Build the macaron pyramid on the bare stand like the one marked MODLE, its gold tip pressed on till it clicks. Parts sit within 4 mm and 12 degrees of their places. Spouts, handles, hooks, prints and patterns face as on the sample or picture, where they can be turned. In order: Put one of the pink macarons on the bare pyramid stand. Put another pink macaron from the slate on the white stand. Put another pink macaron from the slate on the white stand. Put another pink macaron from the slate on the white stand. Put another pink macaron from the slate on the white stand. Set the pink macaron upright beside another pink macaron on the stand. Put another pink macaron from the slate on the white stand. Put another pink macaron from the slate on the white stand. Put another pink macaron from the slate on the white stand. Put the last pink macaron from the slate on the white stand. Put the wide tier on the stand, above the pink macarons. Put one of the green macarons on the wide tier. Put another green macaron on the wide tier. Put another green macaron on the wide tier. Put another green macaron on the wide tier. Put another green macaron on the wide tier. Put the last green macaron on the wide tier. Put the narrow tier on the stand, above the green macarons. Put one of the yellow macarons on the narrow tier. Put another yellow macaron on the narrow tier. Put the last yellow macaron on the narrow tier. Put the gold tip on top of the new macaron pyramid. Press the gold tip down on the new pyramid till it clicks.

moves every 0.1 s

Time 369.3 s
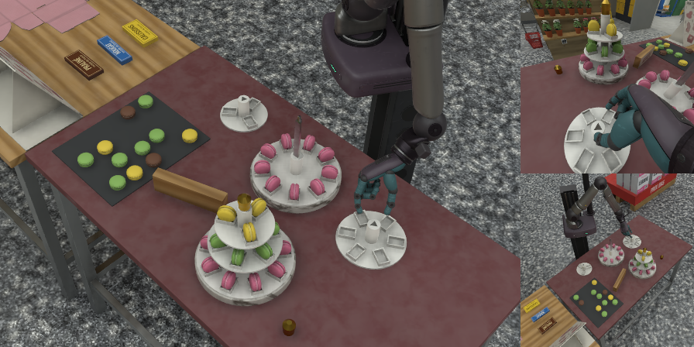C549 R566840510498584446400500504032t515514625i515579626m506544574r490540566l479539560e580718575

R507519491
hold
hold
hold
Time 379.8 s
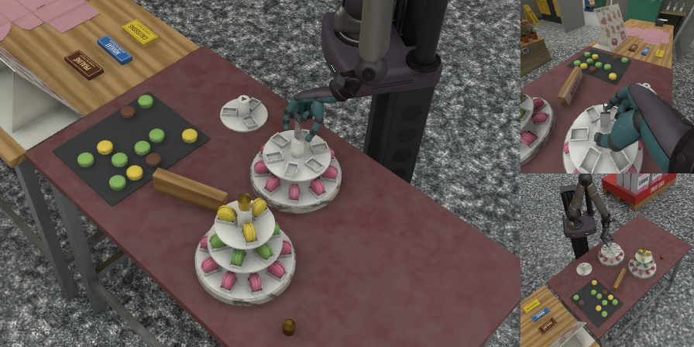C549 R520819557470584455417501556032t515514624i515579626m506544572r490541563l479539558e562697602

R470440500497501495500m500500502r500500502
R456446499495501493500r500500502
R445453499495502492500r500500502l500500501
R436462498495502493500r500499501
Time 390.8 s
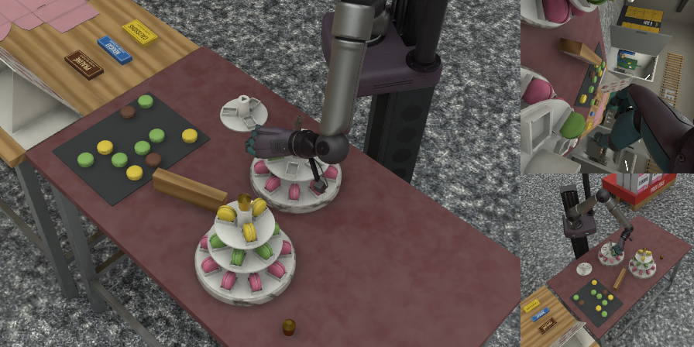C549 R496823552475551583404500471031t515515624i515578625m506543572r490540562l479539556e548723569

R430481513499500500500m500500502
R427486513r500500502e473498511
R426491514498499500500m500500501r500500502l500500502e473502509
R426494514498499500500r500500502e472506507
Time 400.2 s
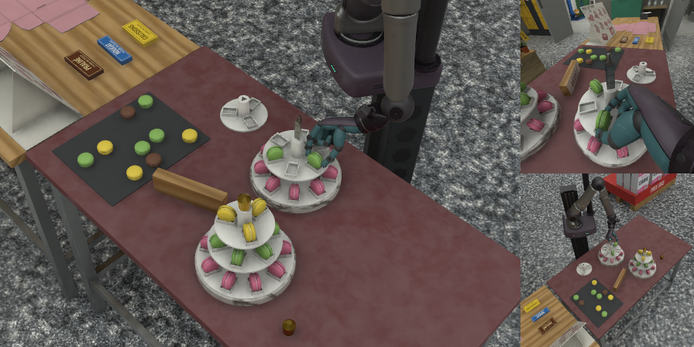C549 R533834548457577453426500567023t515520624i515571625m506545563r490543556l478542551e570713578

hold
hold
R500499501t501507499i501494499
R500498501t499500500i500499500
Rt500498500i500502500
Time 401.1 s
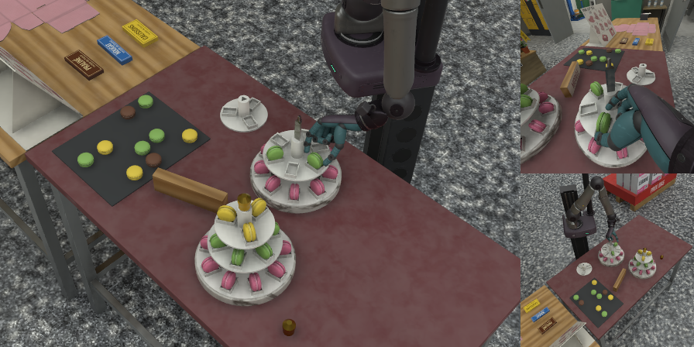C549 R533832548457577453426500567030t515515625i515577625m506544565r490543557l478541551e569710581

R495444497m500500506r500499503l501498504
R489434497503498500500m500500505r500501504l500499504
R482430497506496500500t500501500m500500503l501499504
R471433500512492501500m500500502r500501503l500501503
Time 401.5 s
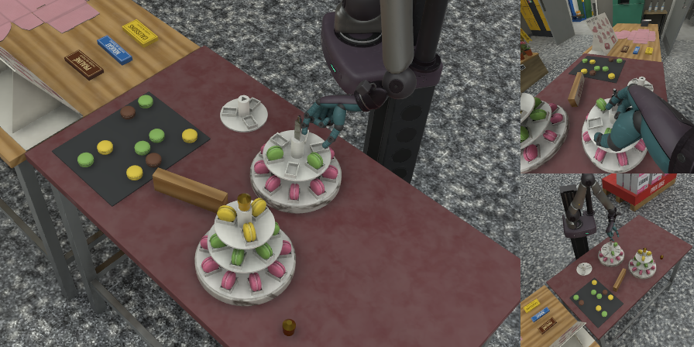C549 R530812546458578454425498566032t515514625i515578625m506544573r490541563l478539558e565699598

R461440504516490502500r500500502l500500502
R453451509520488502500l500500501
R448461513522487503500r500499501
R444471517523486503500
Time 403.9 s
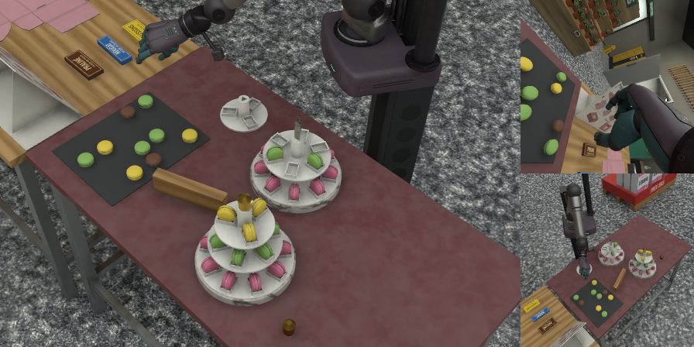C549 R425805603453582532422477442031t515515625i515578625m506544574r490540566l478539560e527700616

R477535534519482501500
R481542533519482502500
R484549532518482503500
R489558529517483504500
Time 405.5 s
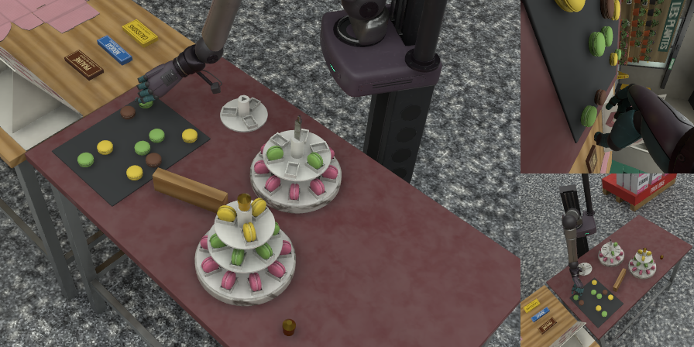C549 R415852622435564540448500414031t515515625i515578625m506544574r490540566l478539560e489732623

R501522500
R501522501
R501515501
R501508501
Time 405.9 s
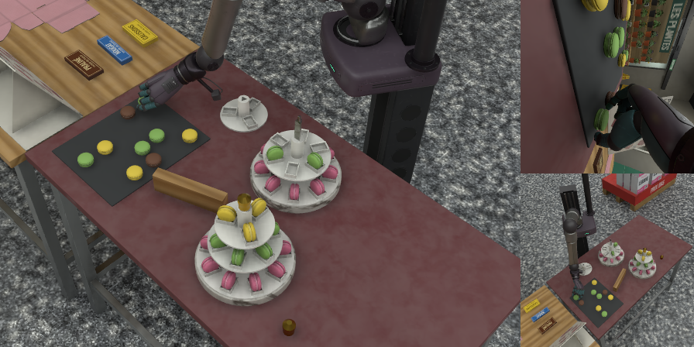C549 R415859622435565539449500414031t515515625i515578625m506544574r490540566l478539560e486738622

hold
hold
hold
Rt500505500i500495500
R500499499
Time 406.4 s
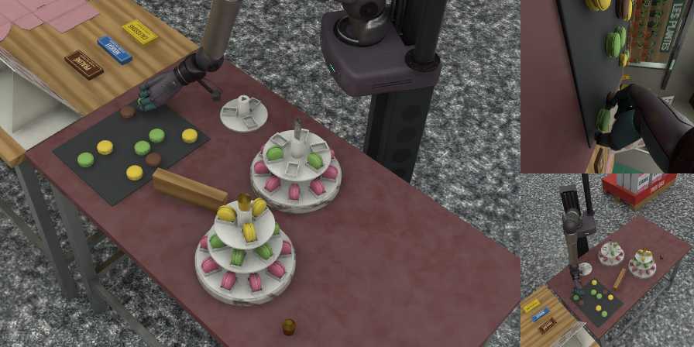C549 R415859622435564539449500414027t515517625i515576625m506544574r490540566l478539560e486739622

Rt500505500i500495500
Rt500504500i500495500
Rt500500499i500499500
R501496501t500505499i500495499m500500499r500500499l501500499
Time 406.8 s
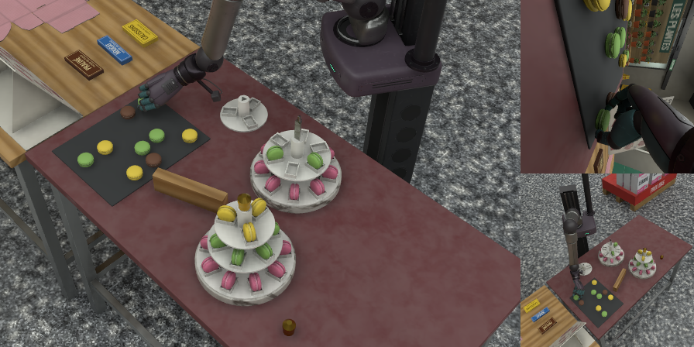C549 R415859621435564539449500414025t515519624i515574626m506544574r490540566l478539560e486739622

R501487501t500510498i501490498m500500497r500500497l501500497
R503476501t501513498i502488498
R507460499497498500500t501512498m500500497r500500497l501500497
R514449496493497499500t501512498i501488498m500500497r500500497l501500497
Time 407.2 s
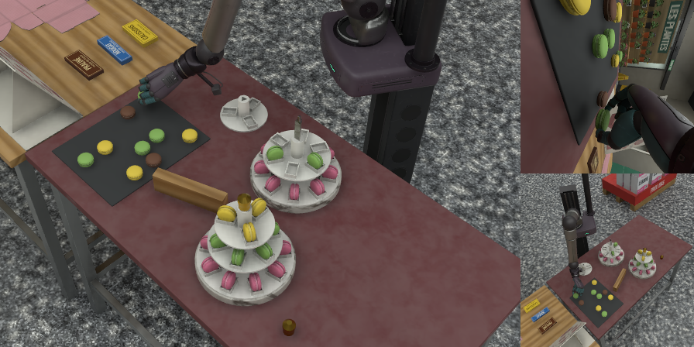C549 R416851621434565538449499414023t515521624i516572625m506544570r490540562l479539556e488733623

R525445491487494497500m500500497r500500497
R535449487482492495500m500500497r500500497l500500498
R544458483480490493500m500500497r500500497l500500498
R549467480479489491500
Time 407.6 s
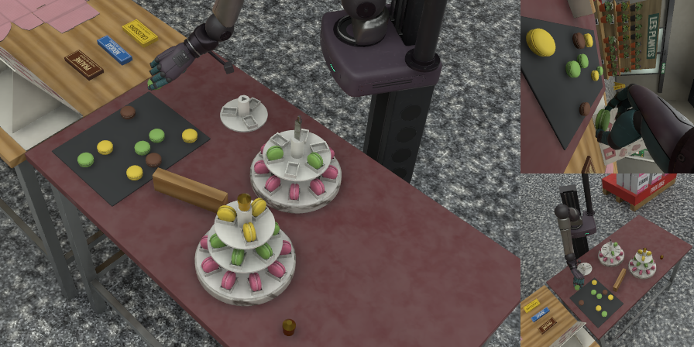C549 R427836616436574520456486411023t515520624i515572625m506544566r491540559l479539553e499718634

R553474477479488489500m500500497r499501498l500501498
R554479476479488487500
R556483475480488485500
R556486474481488483500m500501498r500501499l500501499
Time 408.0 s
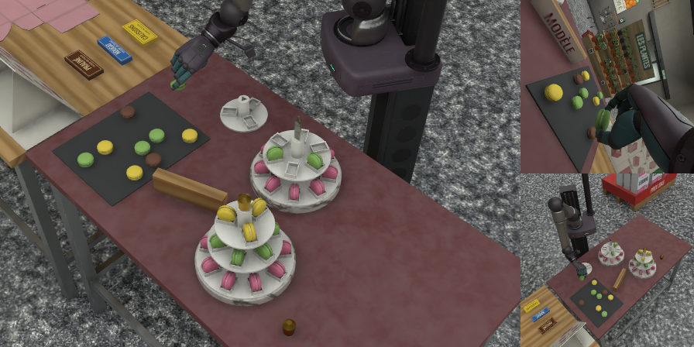C549 R445830608446584495465472411023t515520624i515572625m506544564r490541557l479540552e508710644

R557489474483488482500
R557491473485489480500
R557493473486489479500r500502499l500501500
R557494472488489478500
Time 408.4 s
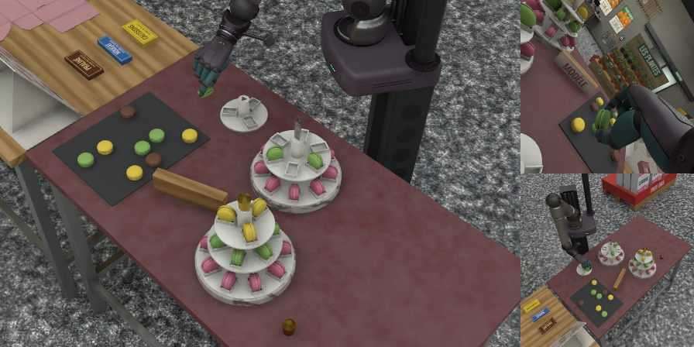C549 R463827599467591476469465412023t515520624i515572625m506545562r490542556l478541551e513707649

R556495473489489477500
R556496472491489476500
R555497472493490476500
R554498472495490475500
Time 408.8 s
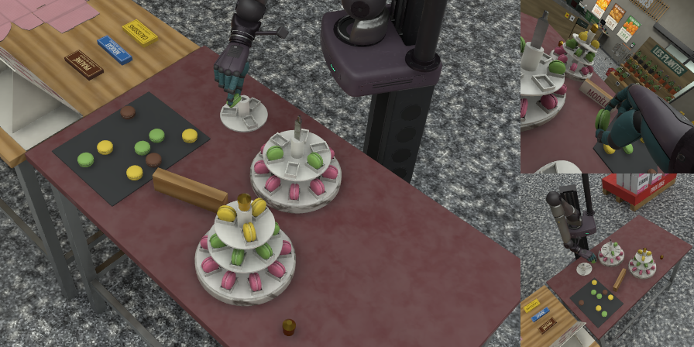C549 R482826590495594465470465411023t515520624i515572625m506545562r490543556l478542551e516705648

R553499473497490475500
R551500473499490475500
R550501474501491475500
R549501474503491475500
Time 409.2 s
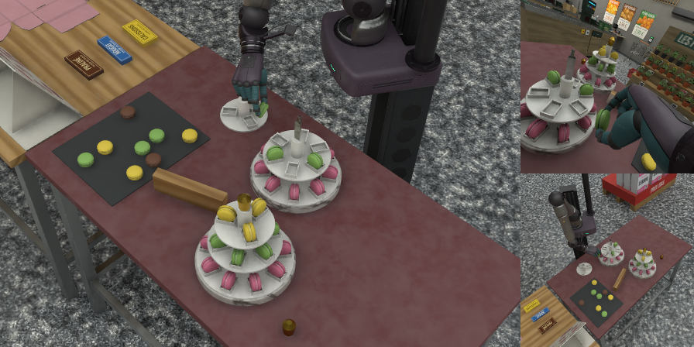C549 R500826582524591466471473408023t515520624i515572625m506545562r490543556l478542551e515705644

R547502475505491475500
R545503475507492476500
R541504477508492477500
R537506479509493478500
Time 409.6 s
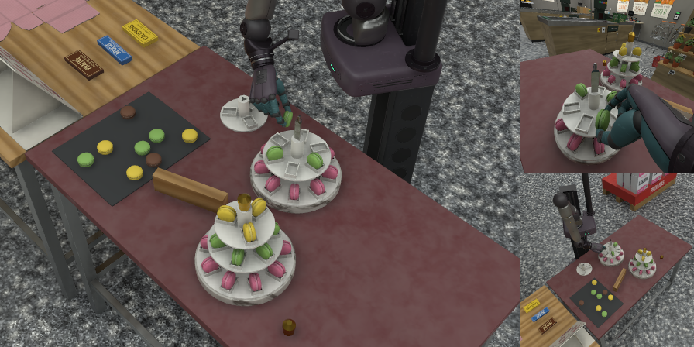C549 R515827575550583477474488404023t515520624i515572625m506545562r490543556l478542551e513706636

R530508483508494482500
R522509488507496487500
R514506493505497492500
hold
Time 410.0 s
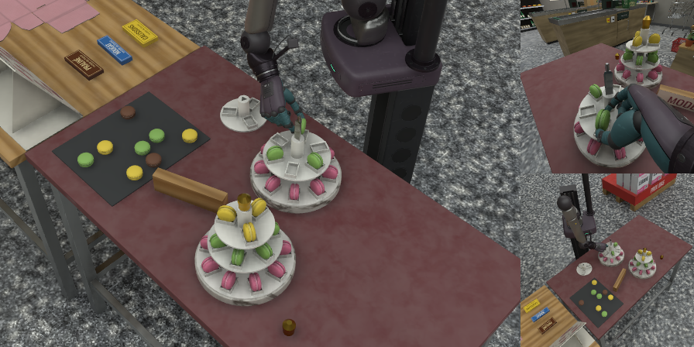C549 R522830571562577486478500402023t515520624i515572625m506545562r490543556l478542551e509709630

hold
R501500501500500500500
R501500501
hold
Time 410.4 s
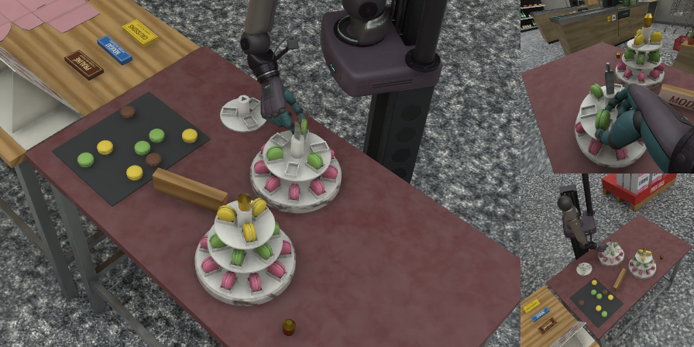C549 R523830571563577486479500402023t515520624i515572625m506545562r490543556l478542551e509709629

hold
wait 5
R502505502
R502510502499501499500
R502514502
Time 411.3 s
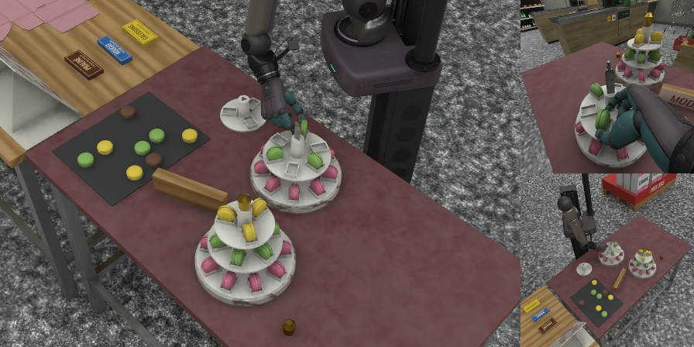C549 R523831571563576486478500402023t515520624i515572625m506545562r490543556l478542551e508710629

R501514502
R501509501500500500500
R502505501
hold
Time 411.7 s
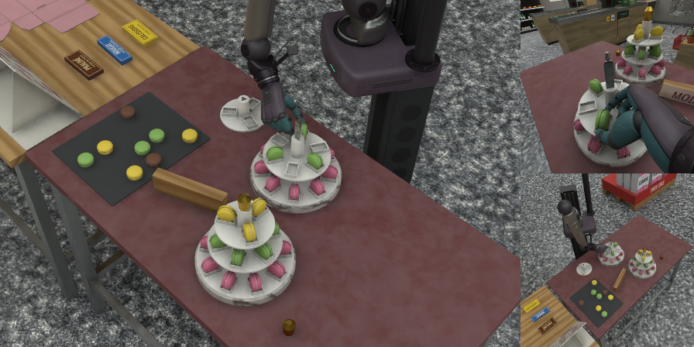C549 R523835571563576485478500403023t515520624i515572625m506545562r490543556l478542551e504713629

hold
hold
hold
hold
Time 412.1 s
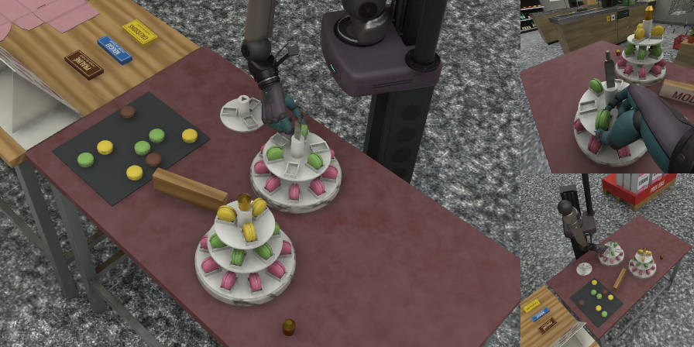C549 R523835571563576486478500402023t515520624i515572625m506545562r490543556l478542551e504714629

R500499501t501510498i501490498
R500498501t500504499i500496499
R500497501t500499500i500501500
R500496501t500497500i500503500
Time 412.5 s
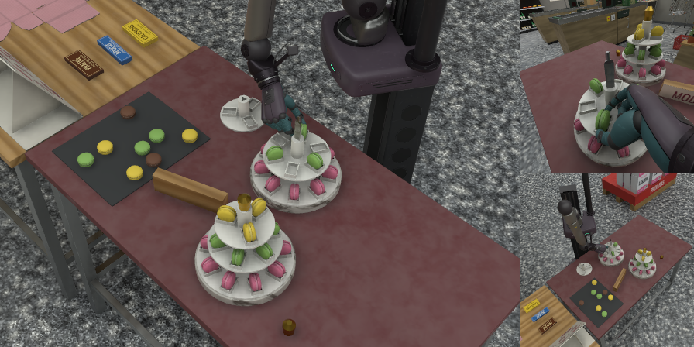C549 R523835571563576486478500402025t515519624i514573625m506545562r490543556l478542551e504713629

R494493502500500501500t500495500i500505500
R485490503499499503500t500495500i500506500m500499505r500499502l500500502e508493505
R470488504498498508500t500497500i500504500m500498507r500498506l500499503e510492507
R457488504496497514500i500501500m500499509r500499504l501497504
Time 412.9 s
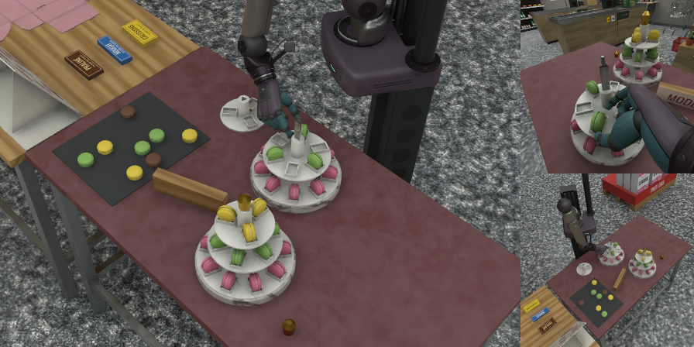C549 R519832572561578485479498402032t515514624i515579625m506543567r490542558l478541553e506711630

R445490503495496519500m500500506r500497504l501498505
R436492502494496522500t500501500m500501504r500498504l500500503
R431495501494496523500l500500503
R429497501494497523500
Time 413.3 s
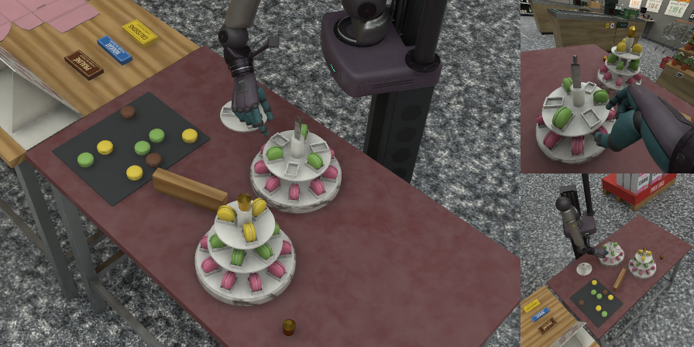C549 R502830572546587483484489402032t515515624i515579625m506544573r490539563l478540557e507710632

R428498501495498523500m500500501r500500502e488510509
R427499501496499523500r500501501l501500501e486512509
R427500500497499522500r500501501e484514507
R427500500497499521500r500501501e483516505
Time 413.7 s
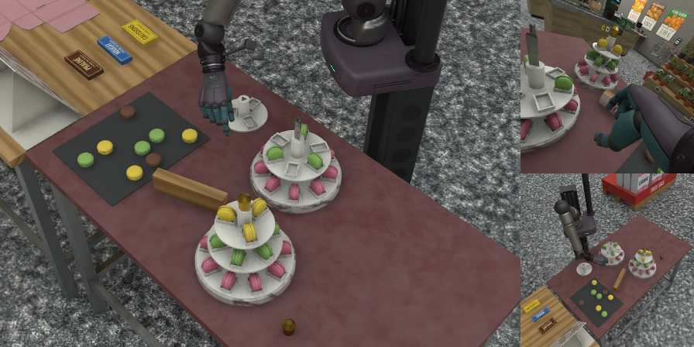C549 R475830570521595478491479403031t515515624i515579625m506544574r490540565l479539559e503714634

R428501499498499521500e482518502
R428501499499499521500e481519501
R428502499501500520500e481521499
R428503499502500520500
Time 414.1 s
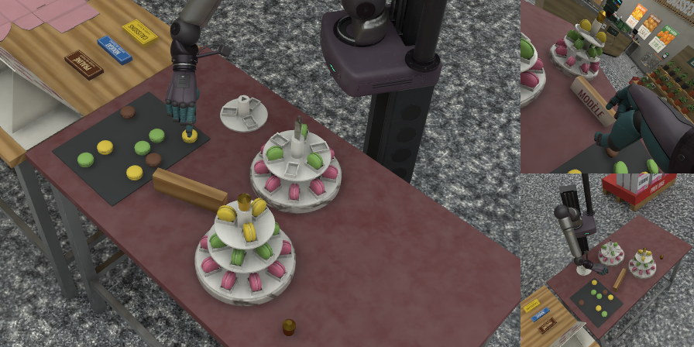C549 R450831569500597476497476403031t515515624i515579625m506544574r490540566l479539559e497720635

R427504499503500520500
R427505499504499521500
R428506499505499521500
R428507498506499522500e479532490
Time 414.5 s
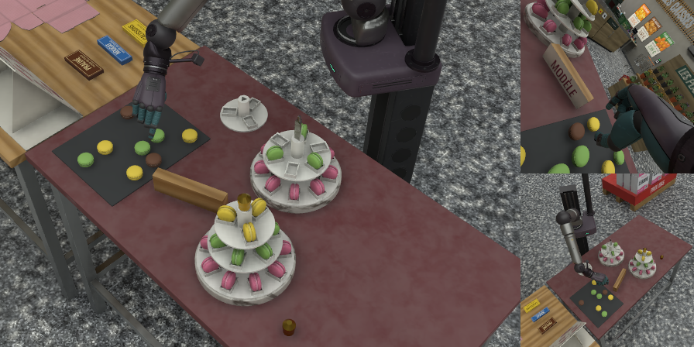C549 R426833568479596479503480402031t515515624i515579625m506544574r490540566l479539559e491728631

R428509498507498522500
R429511498508498523500
R431515498508497524500
R435520498509496524500
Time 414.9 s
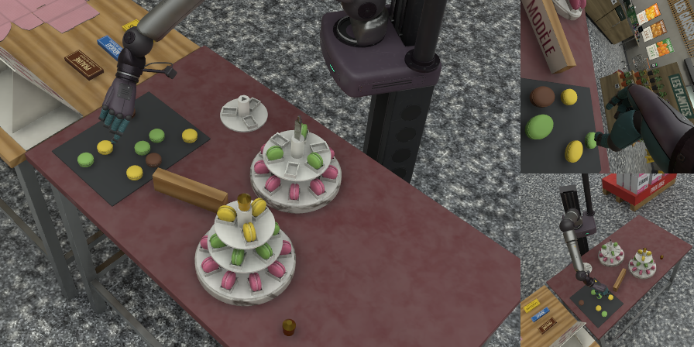C549 R402836567457589485509488401031t515515624i515579625m506544574r490540566l479539559e485739627

R443527498509496522500
R454533499508497520500
R470535499505498514500e486546499
R484533500e489538501
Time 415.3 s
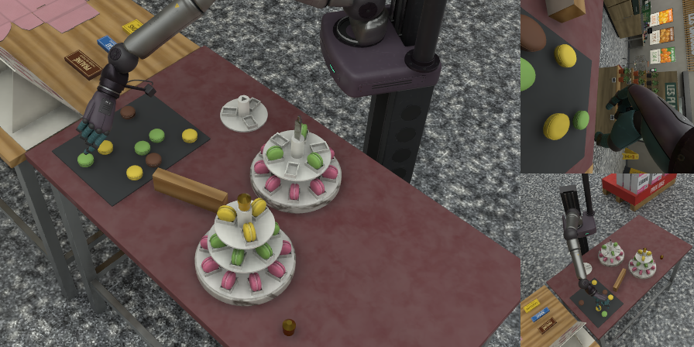C549 R385845566439579490515499401031t515515624i515579625m506544574r490540566l479539559e479755623

R493523501
hold
hold
R501501501
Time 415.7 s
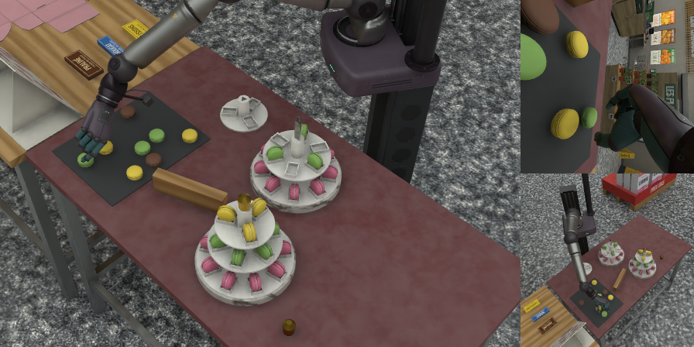C549 R383851566437577491515500401031t515515624i515579625m506544574r490540566l479539559e478760624

hold
hold
R501508501
R501516501500499501500
